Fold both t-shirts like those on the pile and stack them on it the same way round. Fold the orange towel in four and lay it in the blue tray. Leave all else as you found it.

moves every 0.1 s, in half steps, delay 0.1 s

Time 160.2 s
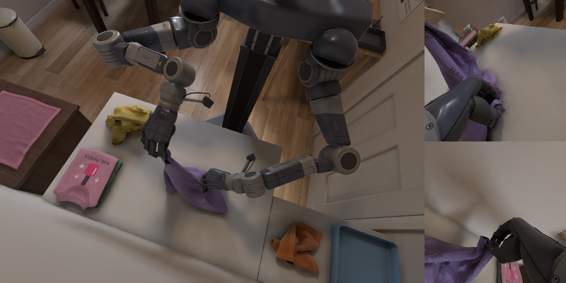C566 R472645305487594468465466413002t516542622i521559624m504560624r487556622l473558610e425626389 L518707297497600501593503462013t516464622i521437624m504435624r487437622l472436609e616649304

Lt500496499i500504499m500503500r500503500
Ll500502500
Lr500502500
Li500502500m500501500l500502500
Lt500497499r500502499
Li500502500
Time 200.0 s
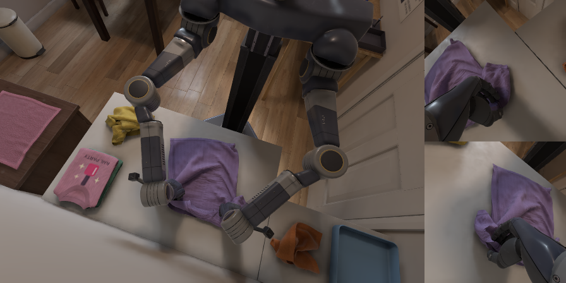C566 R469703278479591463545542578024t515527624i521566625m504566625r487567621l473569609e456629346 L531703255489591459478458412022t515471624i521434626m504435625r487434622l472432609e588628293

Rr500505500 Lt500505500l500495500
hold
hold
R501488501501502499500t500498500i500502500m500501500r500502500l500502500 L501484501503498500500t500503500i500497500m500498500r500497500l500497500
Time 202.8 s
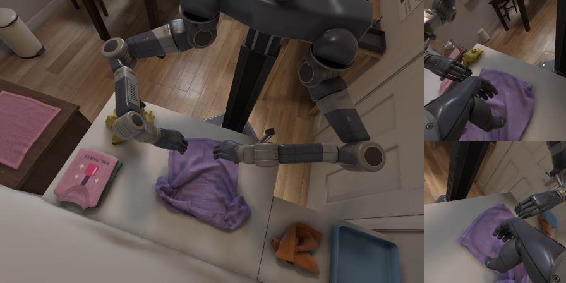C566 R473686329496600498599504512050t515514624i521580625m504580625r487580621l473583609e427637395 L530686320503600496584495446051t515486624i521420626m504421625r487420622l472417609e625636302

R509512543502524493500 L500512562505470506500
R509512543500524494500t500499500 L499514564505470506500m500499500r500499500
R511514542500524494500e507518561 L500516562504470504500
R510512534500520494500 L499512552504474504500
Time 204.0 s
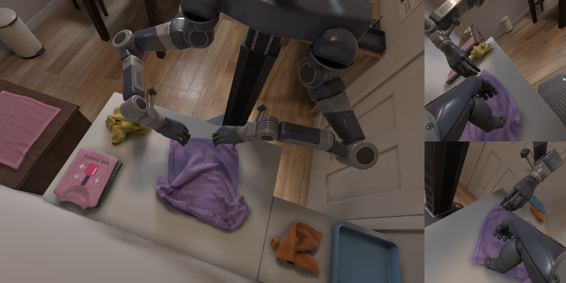C566 R476694341502600500599498489051t515513624i521580625m504580625r487581621l473583609e430646414 L529695337499600501596501472052t515486624i521420626m504420625r487419622l472417609e629646308

R502546509 L506546503e509514513
R502546509 L506548503e506516513
R503544506 L506544503e505516512
R501534504 L504534502e504514510
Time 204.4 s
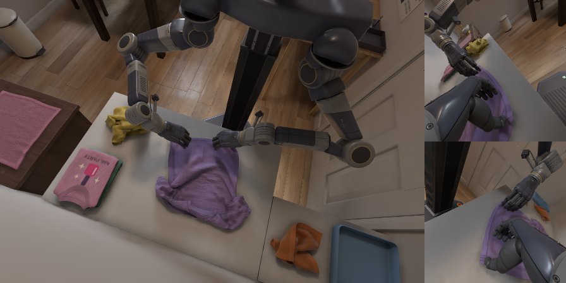C566 R476705342502600500599498489051t515513624i521580625m504580625r487581621l473583609e432650416 L530705338499600501596502472052t515486624i521420626m504420625r487419622l472417609e631649311

R503522503 L501522501e503510506
R501508501 L501510501e500502500
hold
hold
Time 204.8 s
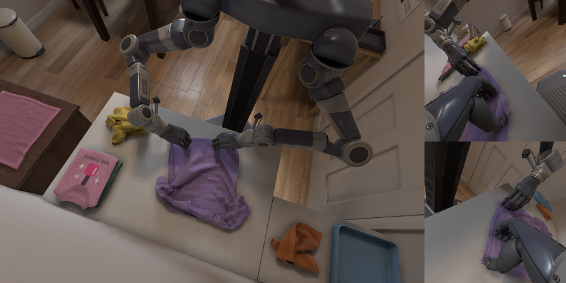C566 R476707343502600500599498489052t515513624i521580625m504580625r487581621l473583609e432651416 L530707338499600500596501472052t514487624i521420626m504420625r487419622l472417609e630650311

Rm501501500
Rt500501500m501500500r500497500l500497500 Lr500503500l500503500
Rt500505500i500498500m500499500r500494500l500494500 Lt501495500i500503500m500501500r500506500l500506500
Rt501510499i500495500m500497500 Lt501490500i500505500m500502500
Rt501513499i500494500 Lt501487499i500506499m500503499
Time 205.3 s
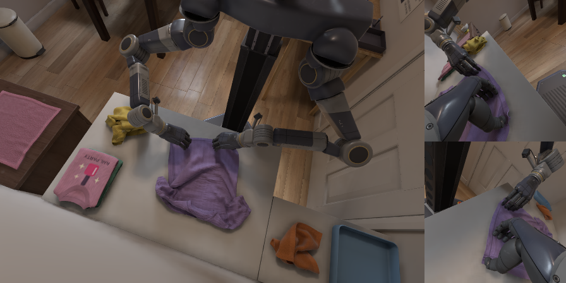C566 R476707342502600500599498489050t515514624i521579625m504580625r487576622l473578609e432651416 L530707338499600500596501472051t514486624i521421626m504420625r487423622l472422609e630650311

Rt501511499i500494500m500496500r500497500l500497500 Lt501487499i500506499m500504499r500502500l500502500
Rt500508499i500495499m500496499r500496500l500496500 Lt501489499i500505499m500504500r500503500l500503500
R500502503i500495500m500495500r500496500l500495500 Li500504500m500504500r500504500l500504500
Rt500501500r500496500l500496500 Lt501494499i500504500m500504500r500504500l500504500
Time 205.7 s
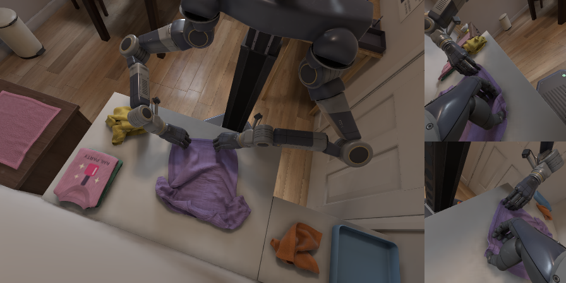C566 R477707342502600500599498489032t516527623i521572625m504575624r487572621l473574609e433651416 L530707337499600500596501472034t515475623i521428625m504425625r487427622l472425609e630650311

Rt500499501i500498500r500497500l500497500 Lt501497500i500502500r500504500l500504500
Rm500498500r500497500l500497500 Lt501499500i500502500m500502500r500504500l500504500
Rt500498501m500498500r500497500 Lt501500501i500501500
Rt500500501i500498500m500497500l500498500 Lt501499500i500502500m500502500
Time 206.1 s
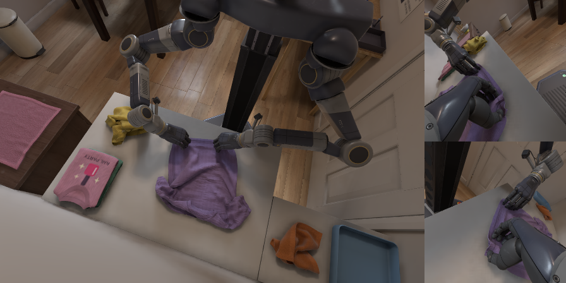C566 R477707342502600500599498489029t515527623i521571625m504573625r487568621l473570609e433651416 L530707337499600500596501472028t515473623i521430625m504428625r487432622l472430609e631650311

Rt500504500i500496500m500497500 Lt501494500i500504500m500503500r500501500l500501500
Rt500506499i500495500m500496500r500499500l500498500 Lt501494499i500504499m500503500r500501500l500501500
Rt501507498i500494499m500496499r500498500l500497500 Lt501493499i500504499m500503500r500502500l500502500
Rt501506498i500494499m500495499r500497500l500497500 Lt501495499i500504499m500503500r500503500l500503500
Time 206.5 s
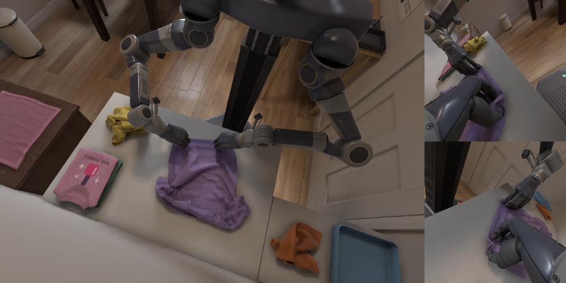C566 R477707343502600500599498489022t515531623i521568625m504569625r487566621l473568609e433651416 L530707337499600500596501472021t515468622i521433625m504431625r487434622l472432609e631650311

Rt500505499r500497500l500497500
Ri500496499 Lt501497500i500504500m500502500l500502500
Ri500496499m500498500r500498500 Lm500502500r500502500
Rt500502500i500495499m500498500l500499500 Lt500497500i499504500m500502500l500502500
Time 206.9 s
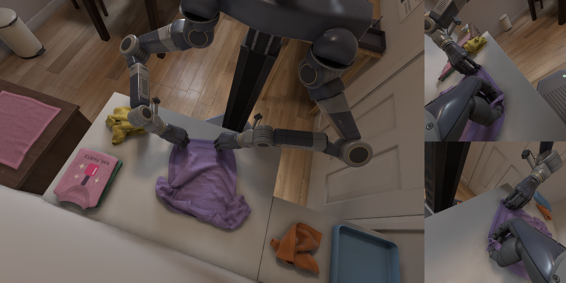C566 R477707343502600500599498489013t516537622i521565625m504565624r487563621l473564609e433651416 L530707338498600500596502472015t516464622i521435625m504433625r487436622l472435609e631650311

Rm500498500r500498500l500498500 Lt500497500i499505499m500503500r500502500l500502500
Rm500498500 Li500505499r500502500l500502500
Rt500502499i499495499m500498500r500498500l499498500 Lt500497500i500505499m500503500r500503500l500502500
Rm500498500 Li500505499m500503499l500502500
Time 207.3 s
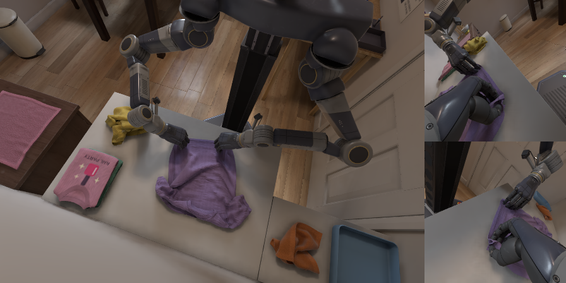C566 R477707343502600500599498489010t516539622i521563624m504563624r487561621l473562609e433651416 L530707338498600501596502472011t515462622i521437625m504435625r487439622l472437609e631650311

Rt500502500l500499500 Lt500497499i500505499m500503499r500502500l500502500
Li500506499m500503499r500502500l500502500
Ri500496499m500498500r500499500l500499500
Rt500501500i500495499 Ll500501500
Rm500498500r500498500l500499500 Lt501498500m500502500l500501500
Rt500502499l500499500
Ri500495499m500498499l500498500 Lm500502500r500501500
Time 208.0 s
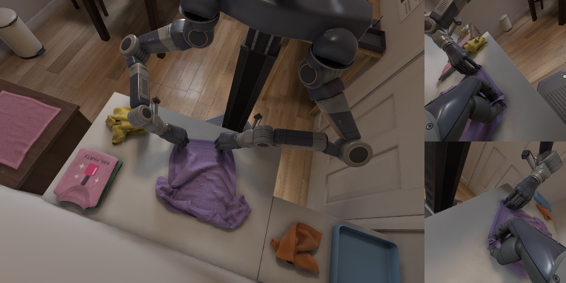C566 R477707343502600500599498489004t516542621i521561625m504561624r487557622l472560609e433651416 L530707338498600501596502472005t516459622i521439625m504438625r487442622l472441609e631650311

Rr500499500 Lt500498500i500506499m500503500r500502500l500501500
Rt500501500m500498500
Lt500497499l500502500
Li500506498m500503499r500502500
Rt500502500i500495499m500498500r500499500 Ll500502500
Rl500499500
Ri500494498r500499500
Rt500503499m500497499r500499500l500499500 Lm501503499
Rr500499500l500499500
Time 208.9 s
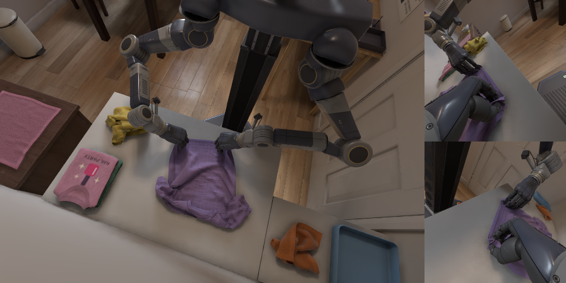C566 R477707343503600500599497489002t516542622i521560625m504559625r487555622l473557609e433651416 L530707338498600501596502472001t516457621i521441625m504440625r487445622l472444609e631650311

Ri500494499
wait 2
R508470503500508500500r500499500l500499500 L512474486500500500500
R518438502499518499500m500497499e494482517 L518442473500500503500
R523422501499522496500t500504499e492478518 L518426467501502504500
R524420500497522494500e494480514 L516426467501502504500
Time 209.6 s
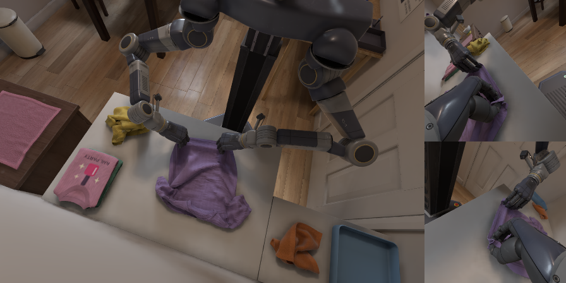C566 R479699343504600499598496481002t516542622i521559625m504559624r487555622l473556609e432648419 L532699334496600501596504472001t516457621i521442625m504441625r487445622l472444609e635642310

R521420497497522494500i499494498r500499500 L513428464501502504500
R520420495499520493500 L511428465503500506500
R517422492498518491500l500499500 L509428465502498509500
R516424488495516488500e493484498 L507430464501496510500
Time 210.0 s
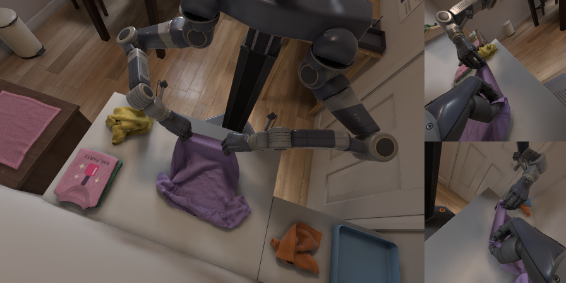C566 R484682341508600497594491466001t515542622i521558625m504558624r487554622l473556609e430645421 L534683326492600502595509471000t516457621i521443624m504442625r487445622l472444609e640635311

R509426481494514487500 L507430461502492511500
R504426472492512485500 L506432459504490513500e522488515
R499430463491512487500 L505432458502488514500e518490514
R498434459492512488500 L503434456502488514500e516496512
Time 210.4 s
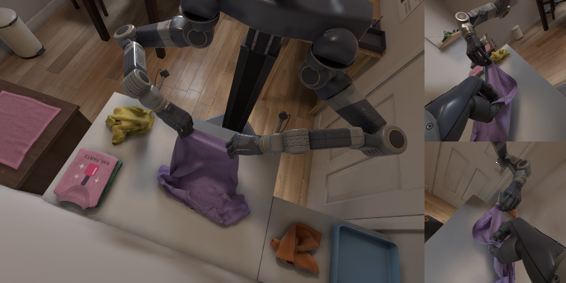C566 R486665336517598490588480457001t515542622i521558625m504558624r487554622l473555609e429642418 L535668317482598503596518477000t516457621i521443624m504442625r487445622l472444609e645632314

R496438455494512487500 L501434456502488514500e510498508
R494438452494512487500 L501434456502488514500e507496505
R491440451492510488500 L501434456504488516500e503498503
R491440451492510488500 L499434455504488516500e503496500
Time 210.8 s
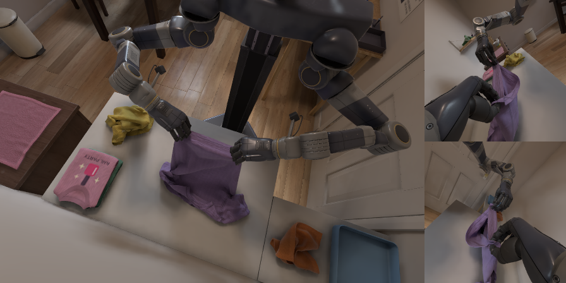C566 R485651325525595484582470451001t515542622i521558625m504558624r487554622l473555609e426638410 L535653307471596503595529486000t516457621i521443624m504442625r487445622l472444609e647631316

R491440451492512488500 L496436455502488514500e497492494
R488440451492512488500 L496436455502488514500e496492493
R488440454492510488500 L495436456502488514500e495492491
R489438456492510488500 L494436454499490514500e492490488
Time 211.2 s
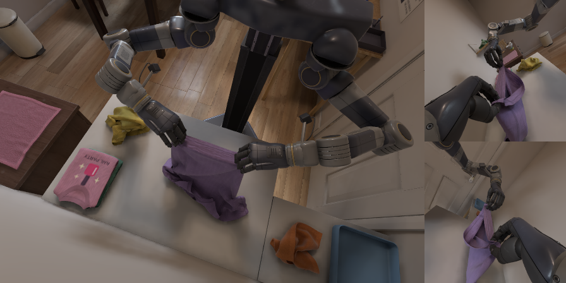C566 R483638314532592476574460446001t515542622i521558625m504558624r487554622l473555609e425634403 L534639296460592502592540496000t515457621i521443624m504442625r487445622l472444609e646629314

R489438456491510490500 L492438453499490514500e487488485
R489438456490510492500 L492438453499490514500e485486484
R491438454490510492500 L492438453498492513500
R491438454491508490500 L492438453498492513500
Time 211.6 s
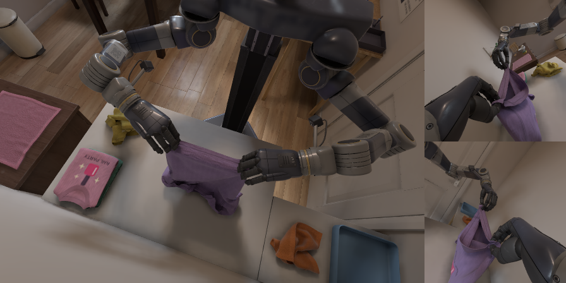C566 R480624303536588468567452444001t515542622i521558625m504558624r487554622l473555609e425629395 L532625286451587498587549502000t515457621i521443624m504442625r487445622l472444609e643626311

R488440454491508490500e502476466 L489438453498490513500
R487442453490510492500 L489440453498490513500
R487440453490510492500 L489440453498492513500
R487440453490508492500 L488440451498492513500e477478481
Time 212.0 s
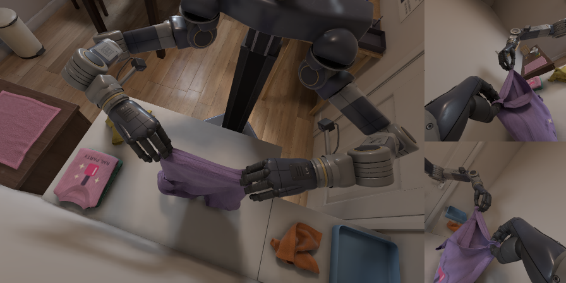C566 R478611292540583460560444443001t515542622i521558625m504558624r487554622l473555609e425624388 L529612274444582494582557507000t515458621i521443624m504442624r487445622l472444609e639623306

R485442451489508491500 L487440450498490513500
R485444451491508490500 L487442450498490513500
R484444453492510491500e510470464 L487442450499492514500
R484444453490510492500e511470465 L487442450498492513500
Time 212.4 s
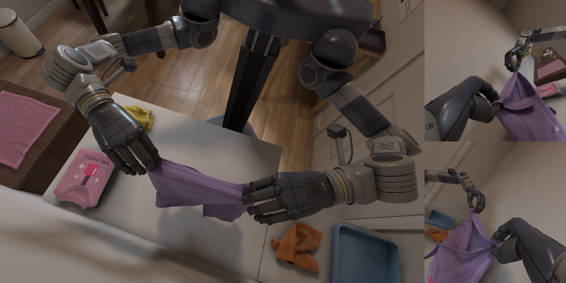C566 R475599280543577453552436444001t515542622i521558625m504558624r487554622l473555609e428618379 L526599263437577489576564512000t515458621i521443624m504442624r487445622l472444609e633618302

R482442451490510492500e516474458 L485444451498490513500
R482448454490508492500e516478461 L485448454499492511500
R491468473 L490468471498494507500
R498488491497502497500m500498500 L496488493
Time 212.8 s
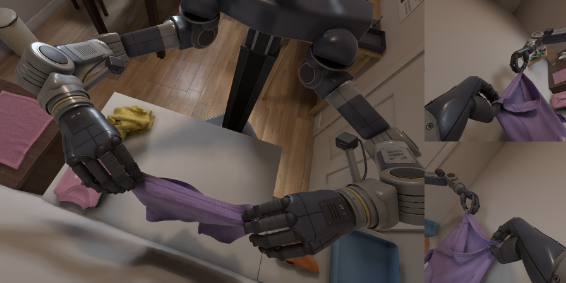C566 R471587269544571445545430445001t515542622i521558625m504558624r487554622l473555609e431613372 L522587252431571485569570515000t515457621i521443624m504442624r487445622l472444609e627613299

hold
hold
R501500504t501505499m500497499r500499500
hold
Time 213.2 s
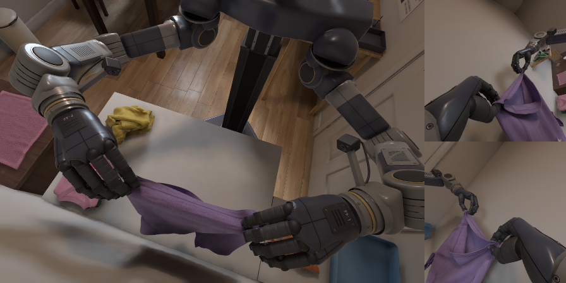C566 R471587269545571445544429445001t515542622i520558625m504558625r487554622l473555609e431614372 L522587251431571484569571515000t515458621i521443624m504442624r487445622l472444609e627613299

Ri500494498
Rr500499500l500499500
R501498504t502506498
hold
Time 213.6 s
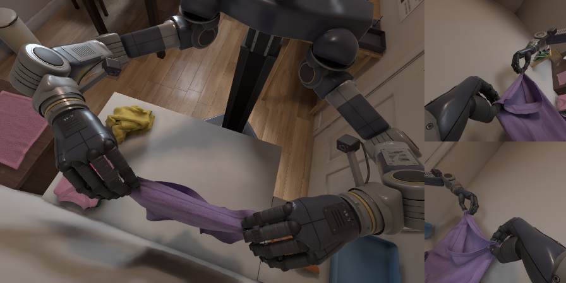C566 R471587269545571445544429445000t515542623i521557625m504557625r487552622l473555609e430614372 L522587251431571484569571515000t515458621i521443624m504442624r487445622l472444609e627613299

hold
Rt501506498
hold
hold
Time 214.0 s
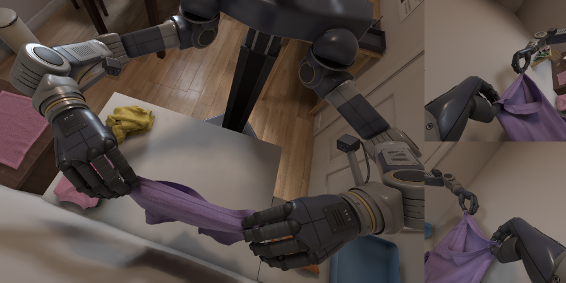C566 R471587269545571445544429445000t515542623i521558625m504557625r487552622l473554609e430614373 L522587251431571484569571515000t515458621i521443624m504442624r487445622l472444609e627613299

hold
hold
hold
hold
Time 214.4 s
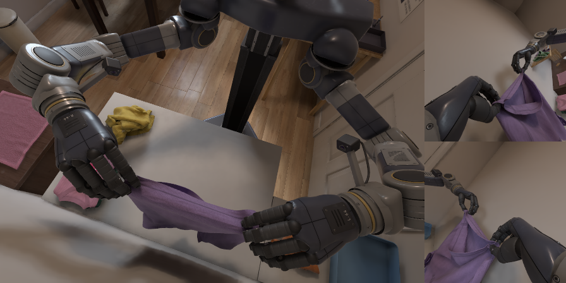C566 R471587269545571445544429445000t515542623i521558625m504557625r487552622l473554609e430614372 L522587251431571484569571515000t515458621i521443624m504442624r487445622l472444609e627613299

hold
hold
hold
hold
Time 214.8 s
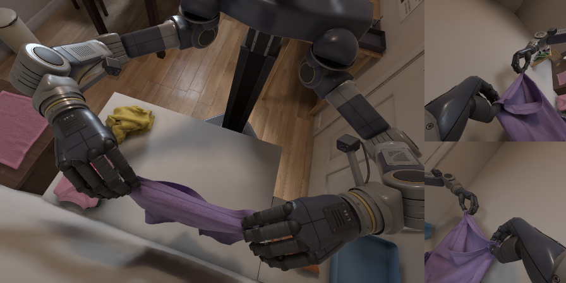C566 R471587269545571445544429445000t515542623i521558625m504557625r487552622l473554609e430614372 L522587251431571484569571515000t515458621i521443624m504442624r487445622l472444609e627613299

hold
hold
hold
hold
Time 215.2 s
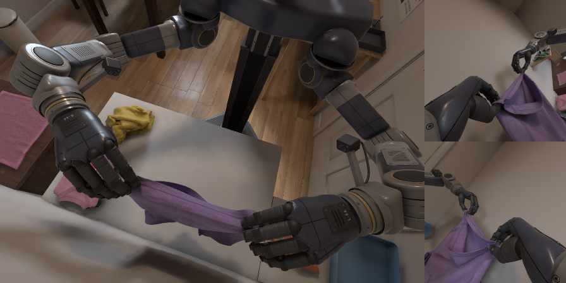C566 R471587269545571445544429445000t515542623i521558625m504557625r487552622l473554609e430614372 L522587251431571484569571515000t515458621i521443624m504442624r487445622l472444609e627613299

hold
hold
hold
hold
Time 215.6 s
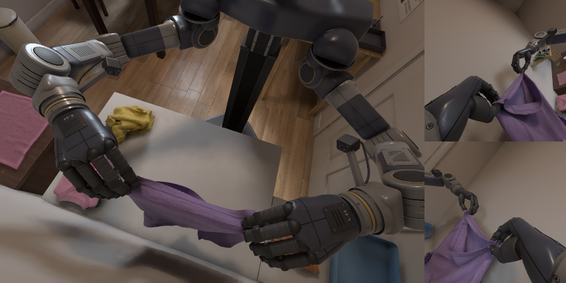C566 R471587269545571445544429445000t515542623i521558625m504557625r487552622l473554609e430614373 L522587251431571484569571515000t515458621i521443624m504442624r487445622l472444609e627613299

hold
hold
hold
hold
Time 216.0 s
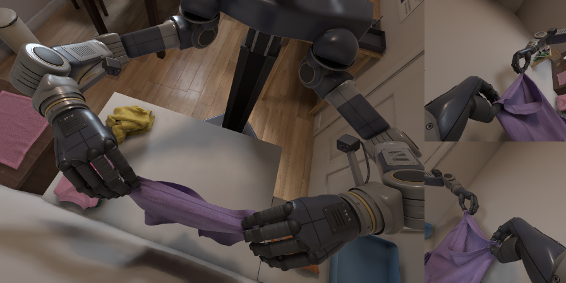C566 R471587269545571445544429445000t515542623i521558625m504557625r487552622l473554609e430614373 L522587251431571484569571515000t515458621i521443624m504442624r487445622l472444609e627613299

hold
hold
R494520487500504500500 L495520486500498500500
R487542471500506500500 L487542471500494500500
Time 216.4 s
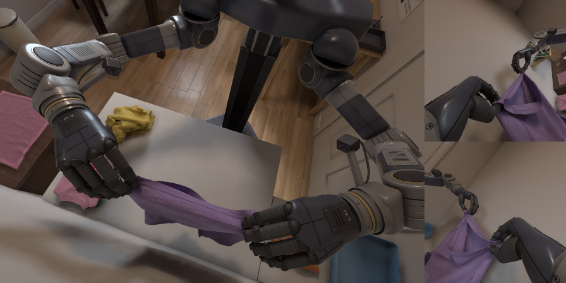C566 R471588268544571444544429444000t515542623i521558625m504557625r487552622l473554609e431615372 L522588250431571483569571516000t515458621i521443624m504442624r487445622l472444609e626614299

R489558473501506501500 L486558472501494499500e492524497
R495562486503504503500 L492560485502496496500
R503560503505500506500e498524507 L503560503502500493500
R506558516508496509500e497518511 L506560516502504490500
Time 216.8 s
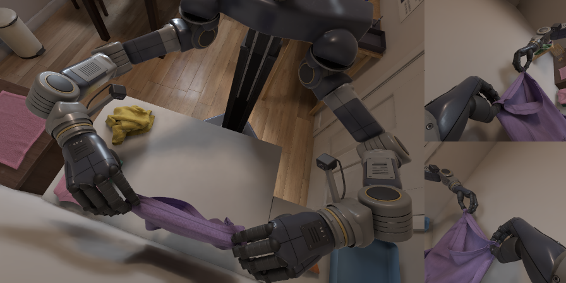C566 R469602263541573445544432442000t515542623i521557625m504557625r487552622l473554609e431621372 L520602246434573483571568519000t515458621i521443624m504442624r487445622l472444609e626620299

R509558522510494508500e497518511 L509560522501506489500
R510560523510494508500e497520514 L509558524501506489500
R513560526510494508500e496522517 L510558526503506489500
R513558529510494508500e496522517 L511558530503506489500
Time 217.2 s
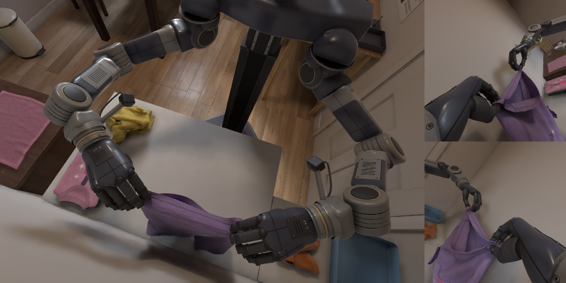C566 R471615268539579452550439439000t515542623i521557625m504557625r487552622l473554609e430625376 L522615251439578487577562516000t515458621i521443624m504442624r487445622l472444609e629625301

R513554529508494506500e496520517 L513556532502506487500
R513554532508494506500 L513554532502508487500
R514554533508492509500 L513554532501508489500
R515554535508490509500 L514554533499508490500
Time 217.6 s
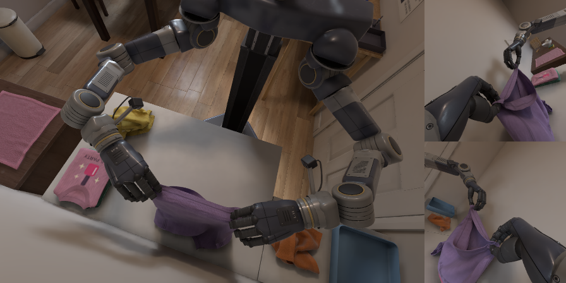C566 R474628275536584459556445438000t515542623i521557625m504557625r487552622l473554609e429630380 L525628257446584491583555513000t515458621i521443624m504442624r487445622l472444609e633630304

R517552536507490507500 L514552536502510490500e515518513
R515550538507490507500 L515550538502510490500
R517548539507490507500e498514521 L515548540499508490500
R518548540507492507500e497514524 L517548542499508490500
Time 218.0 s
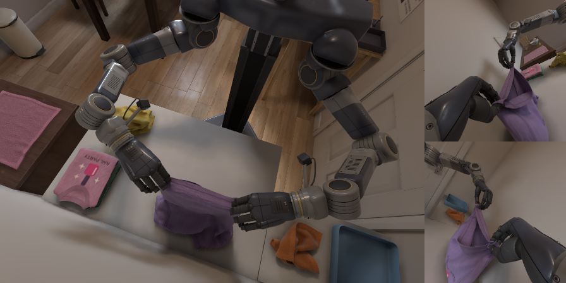C566 R477640283534588466564452440000t515542623i521557625m504557625r487552622l473554609e429635385 L528640265452587494587549507000t515458621i521443624m504442624r487445622l472444609e636634308

R519546542507492507500e497514524 L518546543501510489500
R521546543507492507500e499516523 L516546545501510489500
R519546545507490507500e500518524 L516544545500508492500
R519544545507490507500e500516524 L518544546500508492500
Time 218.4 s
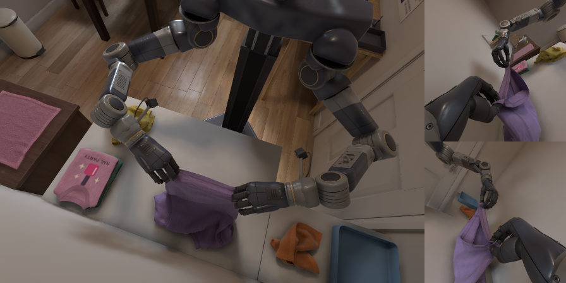C566 R481650292531591472570458442000t515542623i521557625m504557625r487552622l473554609e428639391 L532650275458591498591542502000t515458621i521443624m504442624r487445622l472444609e640637312

R519542545507492507500e500514524 L519544545501508489500
R521542546507492507500e500514524 L518544546501508489500
R521542546507492507500e500512524 L519542548500508492500
R521542546507490507500e502512523 L519542548500510492500
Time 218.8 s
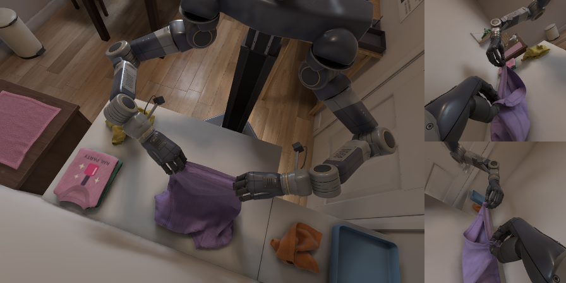C566 R485660302527594478576465445000t515542623i521557625m504557625r487552622l473554609e428642397 L536660285465594500593535496000t516458621i521443624m504442624r487445622l472444609e644640316

R521542546507490507500e502512523 L519542548501510489500
R521542546507492507500e502512523 L519542548501508489500
R521542546507492507500e502510523 L519540548500508492500
R521540546507492507500e502508523 L519540548500508492500
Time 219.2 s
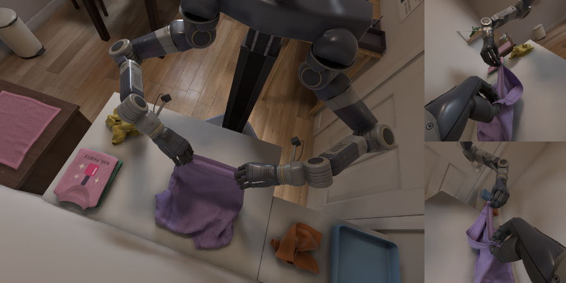C566 R489670312523596485581472448000t515542623i521557625m504557625r487552622l473554609e429644402 L540670295472596503595528490000t516458621i521443624m504442624r487445622l472444609e647643321

R522540548504492507500e505510523 L519542548499508490500
R522542548504492507500e504512526 L519542548499508490500
R520540549504492507500e504510526 L519540548498506491500
R520538549505494509500e504508526 L520538549498506491500
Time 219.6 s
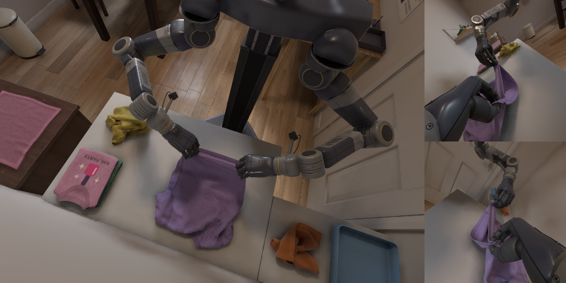C566 R493679323519598489585478452000t515542623i521557625m504557625r487552622l473554609e430647408 L544679305478598503596522485000t516458621i521443624m504442624r487445622l472444609e650644326

R523538549505494509500e503506524 L520538552498506491500
R523538549504494507500e504506526 L520538552499506490500
R522538551504494507500e504506526 L519538550500506492500
R522536551504494507500e504504526 L519536550499508493500
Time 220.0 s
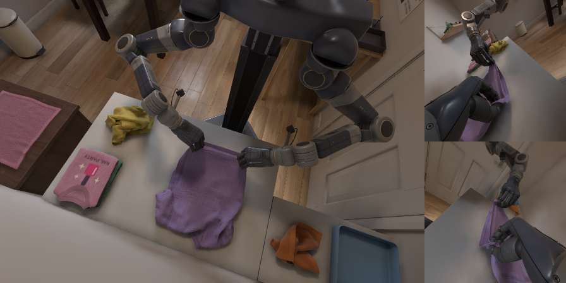C566 R498688334513599493588485456000t515542623i521557625m504557625r487552622l473554609e431648414 L548688316485599503597515480000t516458621i521443624m504442624r487445622l472444609e654645332

R523536552504494507500e505502523 L522536553498508491500
R523534552504494507500 L522534553498506491500
R524534553504494507500 L522534553498506491500
R523532555504494507500 L522532553498506491500
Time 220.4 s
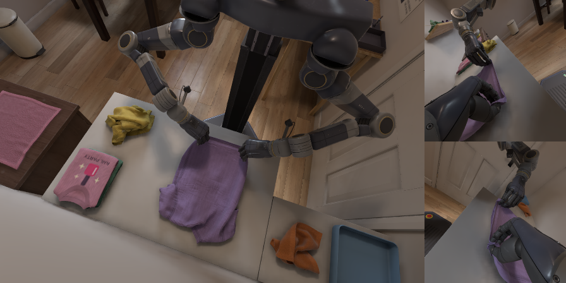C566 R503696345508600496591491459000t515542623i521558625m504557625r487552622l473554609e432649420 L553696327491600502596509475000t516458621i521443624m504442624r487445622l472444609e656645337

R523532555504494507500 L523532555499506493500
R523530555504494507500 L523530555499504493500
R524528556504494507500 L523528558499504493500
R523524552503496506500 L522524553499504493500
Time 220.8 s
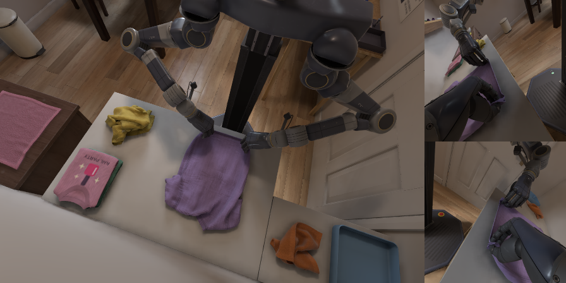C566 R507703357503600499593497463000t515542623i521558625m504557625r487552622l473554609e433649425 L558703339497600501596503471000t516458621i521443624m504442624r487445622l472444609e659645343

R516514532 L514514533
R505504512
hold
hold
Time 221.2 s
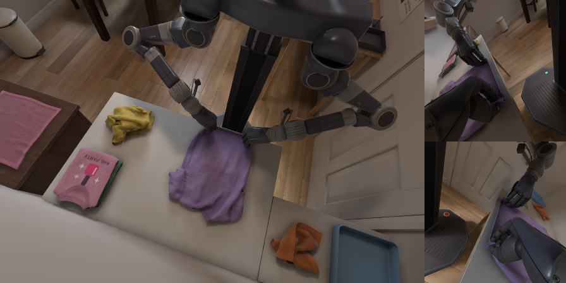C566 R509704361502600499593498464000t515542623i521558625m504557625r487552622l473554609e434649427 L560705344498600501596502471000t516458621i521443624m504442624r487445622l472444609e660644344

L501500501
hold
R500500503
hold
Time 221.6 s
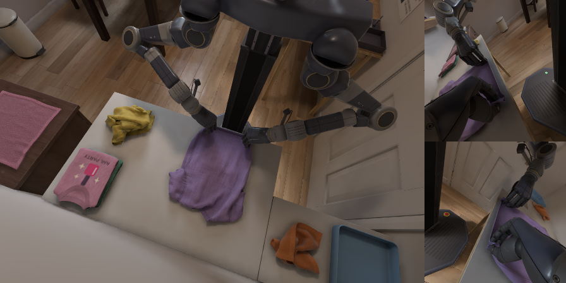C566 R509704361502600499593498464000t515542623i521558625m504557625r487552622l473554609e434649427 L560705344498600501596502471000t516458621i521443624m504442624r487445622l472444609e660644344

hold
R500506503 L501506501
R500512503t501506498 L501512501
R497510503t501502499i500496499m500499500r500502500l500502500 L501510501t500500501i500502500m499500500r500499500l500498500
R493504504t500496501i500501500m500503500r500507500l500506500 L504504502t500508502i500496501m500496501r500493500l500493500
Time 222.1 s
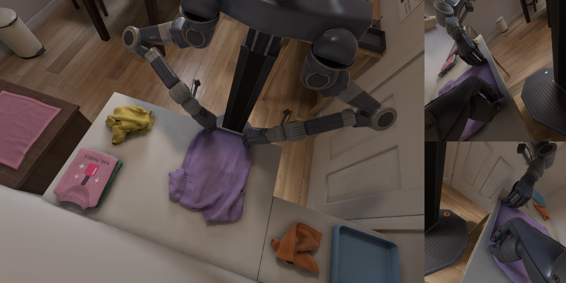C566 R509706361502600499593498464000t515542623i521558625m504557625r487552622l473554609e434649427 L560706343498600501596502471000t516458622i521443624m504442624r487445622l472444609e660645345

R488502505t500488501i500507500m500508500r501510500l500512500 L510502499t500513503i500492501m500493501r501492499l499490500
R487502506t500491501i500504500m500505500r500508500l500506500 L513502496t500510502i500495500m500496501r500493500l500493500
R488502508t500486501i500511500m500511501r500509500l500511500 L514502498t500512501i500491500m500491500r500490500l500491500
R487500509t500495500i500504500m500504500r500505500l500505500 L514500498t500504500i500497500m500497500r500496500l501497500
